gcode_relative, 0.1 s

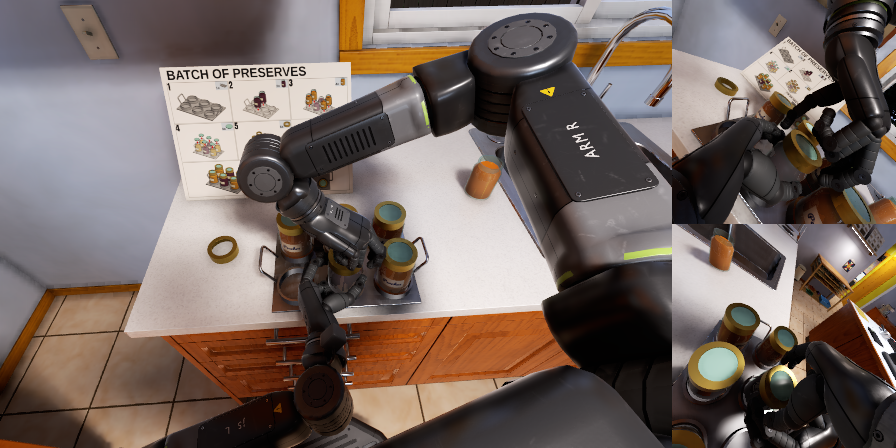R 352 -151 110, 0 0 -100, -49 -87 0, 76, tips 15 2 124, 23 92 126, 7 92 126, -10 40 66, -21 39 59. L 348 -147 69, 54 -81 -21, -83 -56 0, 59, tips 15 -10 125, 24 -84 126, 7 -84 125, -10 -43 56, -22 -41 51. Base. Head -20 50. Camera 64 -28 566, 61 -22 -76, -34 -94 0

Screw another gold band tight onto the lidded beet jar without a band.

T1 G91 G1 X-0.3 Y-0.4 Z0.1 A0.0 B0.1 C-0.3 S68.5
T1 M100 (thumb) 0.1 5.7 0.0
T1 M100 (index) 0.0 -4.8 0.0
T1 M100 (middle) 0.0 -4.8 0.0
T2 G91 G1 X0.0 Y0.0 Z0.0 A0.0 B0.0 C0.0 S43.9
